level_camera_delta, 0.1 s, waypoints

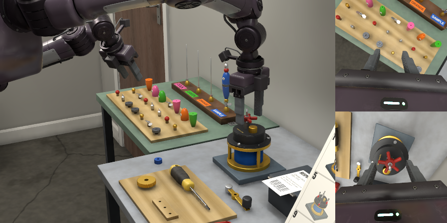R 191 542 1346, 0 100 -1, 70 0 72, 68. L -133 529 1685, 35 85 39, 77 -3 -63, 49. Base. Camera 693, -1 36 93, 100 4 0

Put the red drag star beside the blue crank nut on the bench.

R494500504500578500500 L501500500500500501500 B500499500
